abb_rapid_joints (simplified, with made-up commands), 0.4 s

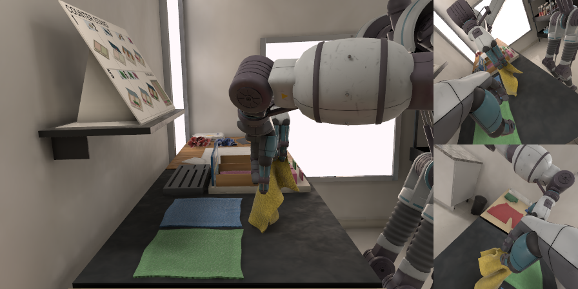R joints 80 14 -75 109 70 -67 -2, 494 252 225, 0 1 -100, 0 100 1, 1, tips 22 48 151, 29 70 154, 6 69 153. L joints 48 74 -35 101 112 -79 -75, 550 437 205, 1 0 -100, 1 100 0, 51, tips 21 -22 153, 30 -93 155, 6 -94 154. Torso joints 527. Base. Camera 597 1208 434, 7 -98 -18, -100 -7 -4
T_ROB_R: MoveAbsJ [80.4,14.2,-74.8,108.6,69.5,-67.4,-1.7], v10, fine, tool0;
T_ROB_R: g_MoveTo 1.5;
T_ROB_R: Set_thumb [22.3,47.7,151.4];
T_ROB_R: Set_index [29.0,70.4,153.8];
T_ROB_R: Set_middle [6.0,68.7,153.2];
T_ROB_L: MoveAbsJ [48.3,74.2,-34.9,100.6,112.2,-79.2,-74.6], v10, fine, tool0;
T_ROB_L: g_MoveTo 51.2;
T_ROB_L: Set_thumb [20.9,-21.9,153.2];
T_ROB_L: Set_index [29.7,-93.4,154.7];
T_ROB_L: Set_middle [5.7,-93.6,154.2];
Set_torso [526.8];
Set_base [0.0,0.0,0.0];

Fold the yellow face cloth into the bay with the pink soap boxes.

T_ROB_R: MoveAbsJ [80.0,14.3,-75.1,109.1,69.0,-67.3,-1.4], v20, fine, tool0;
T_ROB_R: g_MoveTo 0.0;
T_ROB_R: Set_thumb [23.4,58.9,147.8];
T_ROB_R: Set_index [29.3,60.6,150.3];
T_ROB_R: Set_middle [6.3,65.6,151.7];
T_ROB_L: g_MoveTo 51.0;
T_ROB_L: Set_thumb [21.4,-22.8,153.0];
T_ROB_L: Set_index [29.6,-93.5,154.6];
T_ROB_L: Set_middle [5.7,-93.7,153.7];
